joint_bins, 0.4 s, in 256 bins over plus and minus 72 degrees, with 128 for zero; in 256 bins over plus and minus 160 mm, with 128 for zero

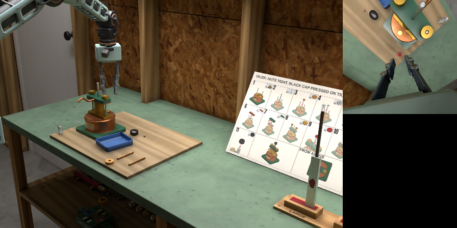R joints -5 59 18 61 -17 62 -38, 654 162 146, -1 1 -100, -87 49 1, 33. Torso joints 428. Base. Camera -305 -1131 650, 66 66 -36, 70 -71 0

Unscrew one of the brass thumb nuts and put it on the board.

121 117 111 136 144 128 200 61 128 128 128 128
